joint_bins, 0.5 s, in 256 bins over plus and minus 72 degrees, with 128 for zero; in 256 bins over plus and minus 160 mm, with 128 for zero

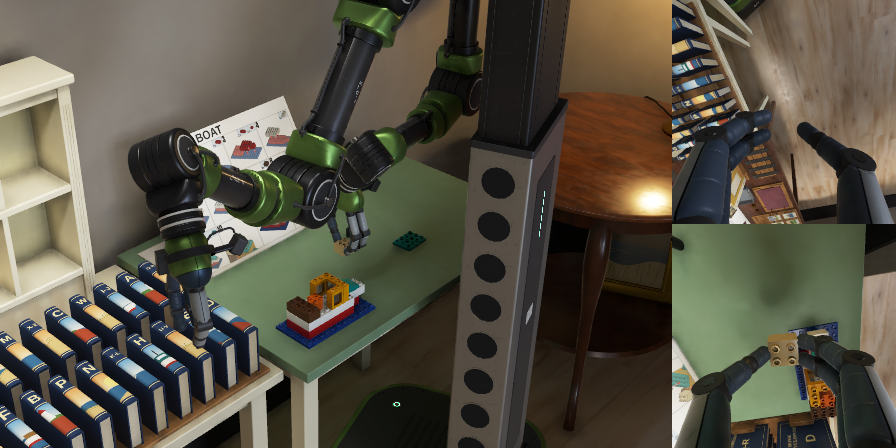R joints -80 -6 99 -39 -102 -80, 202 87 852, -1 0 -100, -91 42 0, 27, tips 0 -23 145, 12 22 146, -12 21 147. L joints 80 31 97 -35 -102 -136, 114 782 1127, 0 0 -100, -77 64 0, 28, tips 0 23 145, 12 -22 147, -12 -21 146. Torso joints 731. Base. Camera -534 1718 1967, 36 -78 -51, -91 -42 1

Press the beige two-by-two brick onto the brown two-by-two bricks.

126 159 90 131 136 130 25 128 128 128 128 128 128 128 128 128 128 128 128 128 128 128 56 128 128 128 128 128 128 128 128 128 128 128 128 128
